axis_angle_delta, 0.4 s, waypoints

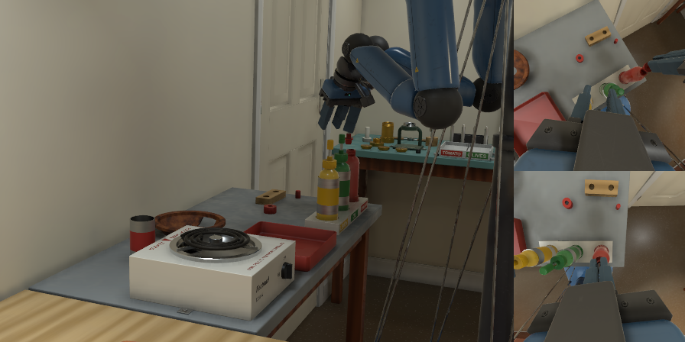R 382 -80 236, 24 10 -96, 41 -91 1, 7. L 356 70 267, 45 -23 -87, -45 -89 0, 32. Base. Camera -582 1660 521, 58 -79 -21, -80 -60 2

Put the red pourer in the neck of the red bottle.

right position: -0.8 -0.1 -0.4; rotation: 0.20 0.97 0.11 0.1; gripper: 0.0
left position: 0.1 0.0 0.0
